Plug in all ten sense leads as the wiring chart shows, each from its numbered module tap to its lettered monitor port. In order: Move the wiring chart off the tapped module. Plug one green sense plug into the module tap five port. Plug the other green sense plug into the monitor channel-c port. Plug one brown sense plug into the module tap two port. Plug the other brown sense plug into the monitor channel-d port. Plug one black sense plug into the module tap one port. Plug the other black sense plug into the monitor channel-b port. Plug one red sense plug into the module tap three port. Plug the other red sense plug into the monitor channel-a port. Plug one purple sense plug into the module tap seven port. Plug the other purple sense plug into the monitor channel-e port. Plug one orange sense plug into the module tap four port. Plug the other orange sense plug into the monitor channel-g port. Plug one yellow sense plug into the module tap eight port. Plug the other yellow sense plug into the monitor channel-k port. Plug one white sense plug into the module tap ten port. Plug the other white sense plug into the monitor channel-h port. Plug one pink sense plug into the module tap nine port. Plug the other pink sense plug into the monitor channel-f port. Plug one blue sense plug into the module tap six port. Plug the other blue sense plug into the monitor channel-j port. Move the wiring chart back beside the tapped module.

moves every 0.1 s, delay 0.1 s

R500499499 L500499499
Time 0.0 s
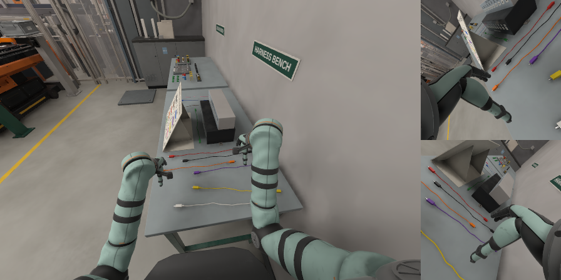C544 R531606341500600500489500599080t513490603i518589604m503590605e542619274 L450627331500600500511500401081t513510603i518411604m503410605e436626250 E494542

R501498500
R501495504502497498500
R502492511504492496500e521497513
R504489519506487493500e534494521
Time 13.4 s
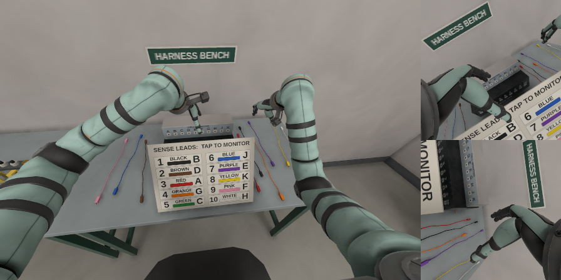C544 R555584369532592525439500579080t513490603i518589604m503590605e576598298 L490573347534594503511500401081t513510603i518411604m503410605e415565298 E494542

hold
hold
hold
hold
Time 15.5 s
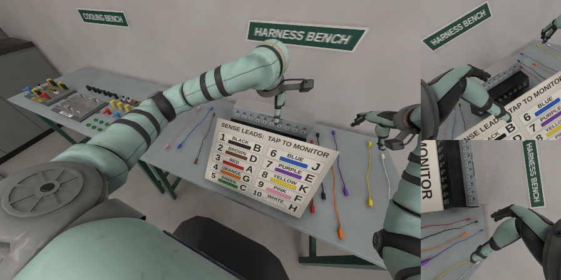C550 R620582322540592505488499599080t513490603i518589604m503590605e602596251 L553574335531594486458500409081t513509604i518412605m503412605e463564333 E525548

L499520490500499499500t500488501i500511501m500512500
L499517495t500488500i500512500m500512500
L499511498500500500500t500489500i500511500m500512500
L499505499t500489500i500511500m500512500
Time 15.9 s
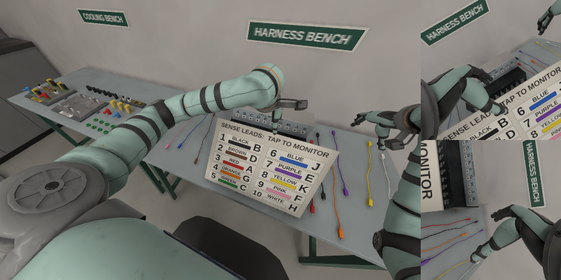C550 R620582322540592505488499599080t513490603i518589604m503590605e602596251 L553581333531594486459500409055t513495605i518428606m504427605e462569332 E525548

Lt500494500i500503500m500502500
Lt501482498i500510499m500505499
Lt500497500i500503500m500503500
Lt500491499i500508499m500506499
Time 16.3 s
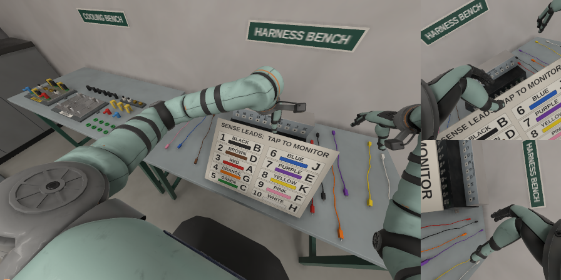C550 R620582322540592505488499599080t513490603i518589604m503590605e602596251 L553581333531594486459500409036t513483604i518436605m504432605e462570332 E525548

L499500499t499504500i500499500m500502500
L499510499
L499521499
L499526499
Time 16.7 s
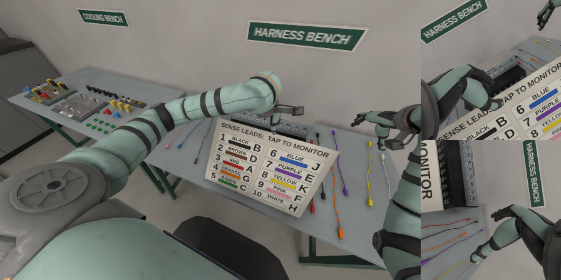C550 R620582322540592505488499599080t513490603i518589604m503590605e602596251 L553586333531594486459500409039t513486604i518435605m504434605e461573331 E525548

L499526500
L499524500
L499520499
L499512499500499500500
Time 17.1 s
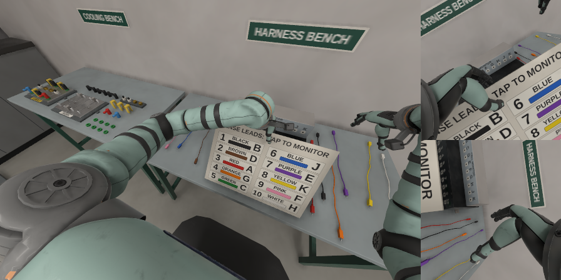C550 R620582322540592505488499599080t513490603i518589604m503590605e602596251 L553597334531594486459500409039t512486604i518435605m504434605e459580328 E525548

L499503499
hold
hold
Lt500496500i500505500m500504500
hold
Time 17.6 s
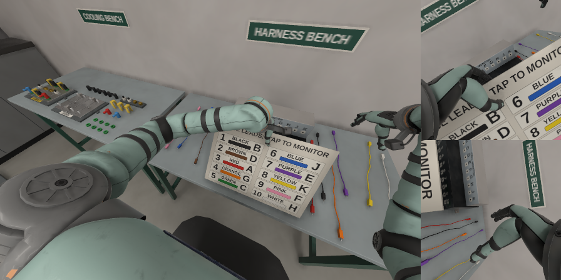C550 R620582322540592505488499599080t513490603i518589604m503590605e602596251 L553599334531594486460500409038t512486604i518436605m504435605e459581328 E525548

Lm500504500
Lt500496500i500505500m500504500
Lm500504500
Lt500497500i500504500m500504500
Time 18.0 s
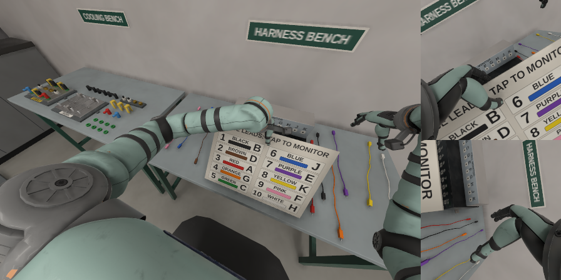C550 R620582322540592505488499599080t513490603i518589604m503590605e602596251 L553599334531594486460500409027t513481604i518442605m504441605e459581328 E525548

Lt500497500i500504500m500504500
Lt500497500i500504500m500504500
Lt500497500i500504500m500504500
Lt500497500i500505500m500504500
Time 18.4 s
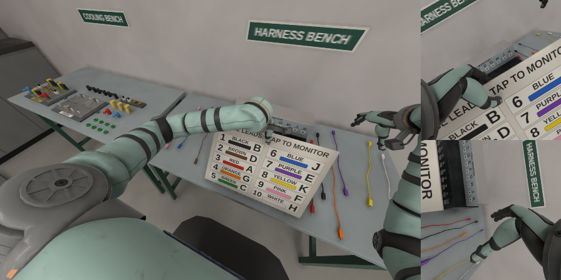C550 R620582322540592505488499599080t513490603i518589604m503590605e602596251 L553599334531594486460500409020t513478604i518446605m504445605e459581328 E525548

Lt500497500i500505500m500504500
Lt500496500i500505500m500504500
Li500505500m500504500
Lt500496500i500505500m500504500
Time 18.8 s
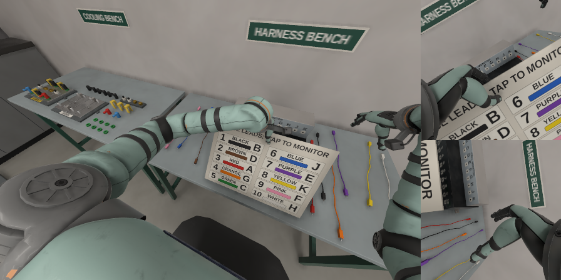C550 R620582322540592505488499599080t513490603i518589604m503590605e602596251 L553599334531594486460500409010t513474604i518453605m504450605e459581328 E525548

Lt500496500i500505500m500504500
Lt500496500i500503500m500504500
Lt500501500i500500499m500504500
Li500500499m500504500
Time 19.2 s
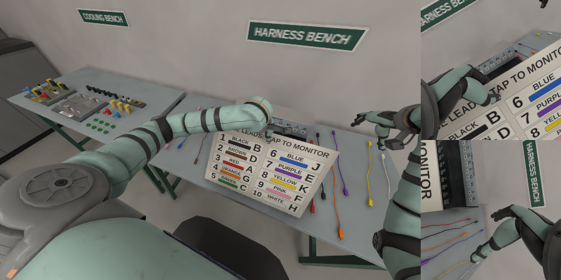C550 R620582322540592505488499599080t513490603i518589604m503590605e602596251 L553598334531594486460500409006t513473605i518454606m504454605e459581328 E525548

Lt500493498i500506498m500501499
Lt502481493i499514495m500504497
Lt503471487i498521491m500507496
Lt504469484i497521489m500507496
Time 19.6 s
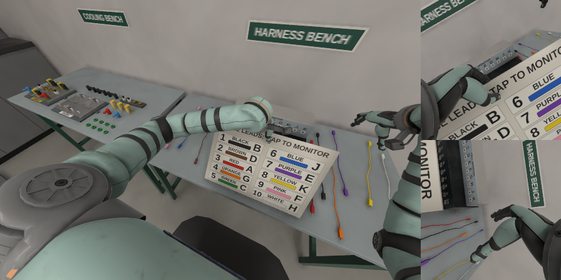C550 R620582322540592505488499599080t513490603i518589604m503590605e602596251 L553599334531594486460500409000t513471604i518458605m504459603e459581328 E525548

hold
hold
hold
hold
hold
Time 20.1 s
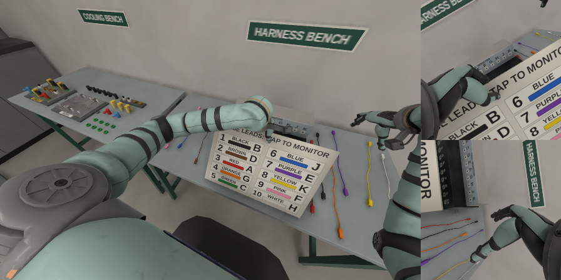C550 R620582323540592505488499599080t513490603i518589604m503590605e602596251 L553598334531594485459498409000t513470604i518459604m503460602e459581328 E525548

L500499500
hold
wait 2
L495493489
L490488479
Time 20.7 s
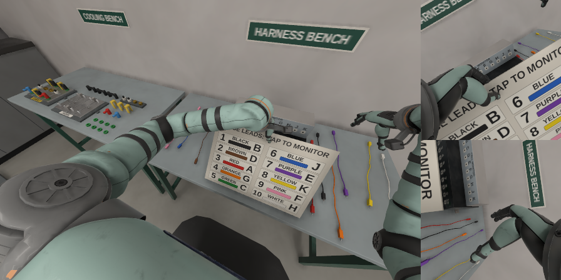C550 R620582322540592505488499599080t513490603i518589604m503590605e602596251 L552598332531594485459498409000t513470603i518459604m503460602e459580328 E525548

L488486475
L487486473
L487485473t503472485m501506496
L488483474
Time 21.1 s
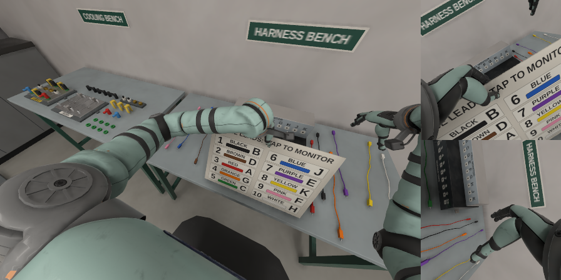C550 R620582322540592505488499599080t513490603i518589604m503590605e602596251 L548593322531594486460500408000t513468603i518458605m503458603e458578329 E525548

L490477479
L491471487e505480506
L484472499e493484506
L474478510e476488506
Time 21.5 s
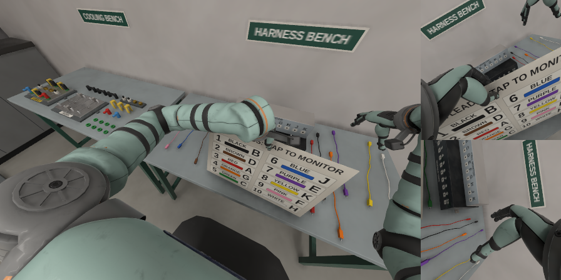C550 R620582323540592505488499599080t513490603i518589604m503590605e601596251 L542582316532594487460500408000t512469603i518459604m502458603e457571332 E525548

L463487519
L455494524
L452498526t505472486m502508495
L451499526e446511487
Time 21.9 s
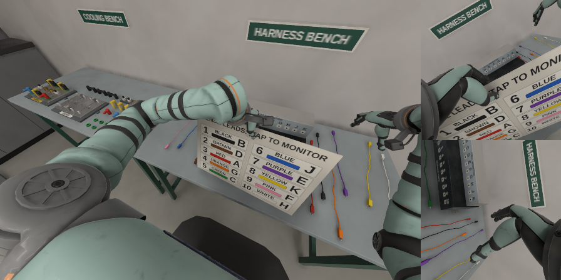C550 R620582322540592505488499599080t513490603i518589604m503590605e602596251 L525579326532594486460500409000t512469603i518459604m501458603e437571331 E525548

L452498525e448512483
L453498525e450508480
L453498525e453507477
L452498525e458506475
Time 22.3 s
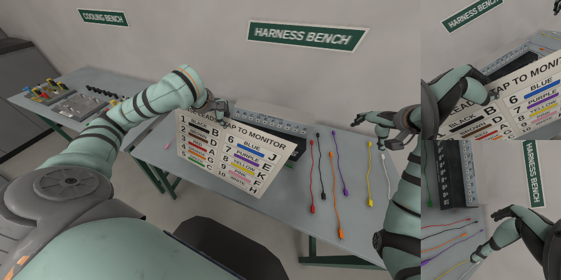C550 R620582323540592505488499599080t513490603i518589604m503590605e602596251 L506579336532594486459500409000t512469603i518460604m502458602e415575322 E525548

L452499525
L453499526
L453498526e474506476
L453498525e480508478
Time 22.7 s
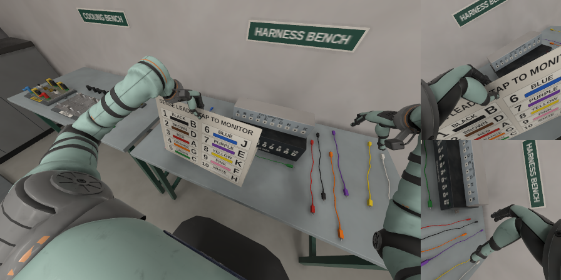C550 R620582323540592505488499599080t513490603i518589604m503590605e602596251 L485579347532594486459500409000t512469603i518459604m502458602e400577310 E525548

L453498525e483507480
L454498525e488505484
L454498525e491504488
L453498525e493502491
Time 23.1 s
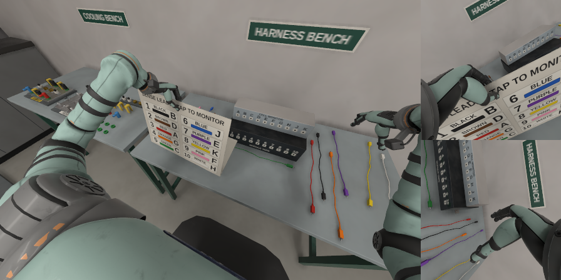C550 R620582323540592505488500599080t513490603i518589604m503590605e602596251 L464579359532594486459500409000t512469603i518460604m502458602e394580303 E525548

L453498525500498501500e495500494
L455498527500495501500e498498498
L459498529501489501500t505472485m503509495e499498500
L465498529501483501500e500497503
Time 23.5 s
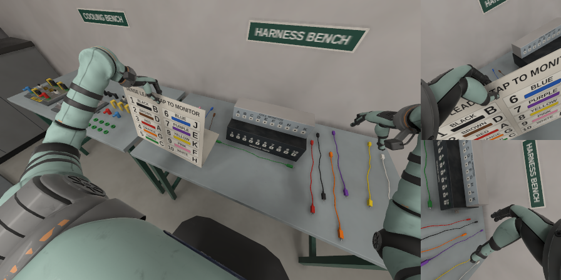C550 R620582323540592505488500599080t513490603i518589604m503590605e602596251 L442580373533594488467500406000t512469603i518460604m502458602e393580301 E525548

L477497525500478500500e501497504
L488497520500475500500
L493497517501475501500
L496497516501475501500
